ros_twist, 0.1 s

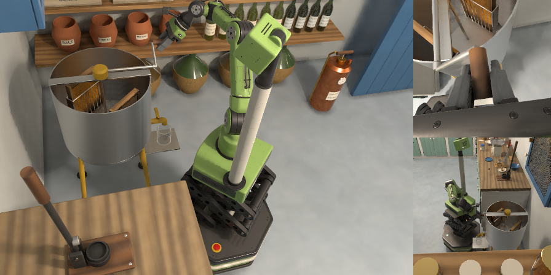R 479 -132 994, 47 48 -74, 71 -71 0, 26. Camera -244 982 2001, 24 -60 -77, -87 -48 11

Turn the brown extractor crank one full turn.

twist: {linear: {x: 0.032, y: -0.034, z: -0.132}, angular: {x: 0.00, y: 0.00, z: 0.00}}
gripper: {position: 0.023}
